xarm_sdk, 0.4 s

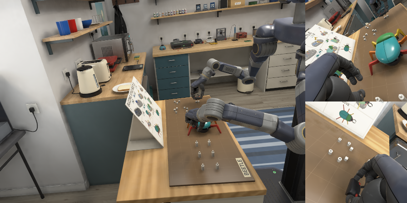R 457 -272 886, 1 14 -99, 100 -1 0, 18, tips 15 23 124, 15 68 125, 6 44 64, -10 41 57, -22 41 52. L 529 176 941, 9 -24 -97, -33 91 -26, 16, tips 15 -31 124, 23 -62 125, 6 -62 125, -10 -40 66, -21 -39 60. Base. Camera 643 1006 1480, 8 -90 -42, -99 -4 -12
right.set_servo_cartesian([457.4, -271.9, 885.7, 179.7, -7.8, 89.7])
right.set_gripper_position(158)
right.move_thumb(14.8, 23.5, 124.0)
right.move_index(15.1, 68.4, 125.3)
right.move_middle(6.3, 44.3, 63.9)
right.move_ring(-9.6, 40.9, 57.5)
right.move_little(-21.6, 40.9, 51.7)
left.set_servo_cartesian([529.5, 176.3, 941.3, -165.0, 0.1, -159.7])
left.set_gripper_position(143)
left.move_thumb(15.2, -31.0, 124.4)
left.move_index(23.5, -62.2, 125.2)
left.move_middle(6.2, -62.1, 125.0)
left.move_ring(-9.6, -40.5, 66.4)
left.move_little(-21.4, -38.9, 59.5)
base.move(0.0, 0.0, 0.0)

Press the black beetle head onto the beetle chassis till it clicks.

right.set_servo_cartesian([467.7, -172.2, 906.2, 179.0, -4.7, 88.8])
right.set_gripper_position(29)
right.move_thumb(18.3, 57.8, 111.0)
right.move_index(20.8, 34.2, 111.1)
right.move_middle(6.3, 45.0, 62.7)
right.move_ring(-10.6, 42.3, 56.1)
right.move_little(-21.2, 40.7, 51.8)
left.set_servo_cartesian([529.5, 176.5, 940.9, -164.9, 0.1, -159.7])
left.set_gripper_position(147)
left.move_thumb(15.3, -30.9, 123.8)
left.move_index(23.5, -62.1, 125.2)
left.move_middle(6.0, -62.9, 125.6)
left.move_ring(-9.6, -40.6, 66.4)
left.move_little(-20.7, -38.6, 59.7)
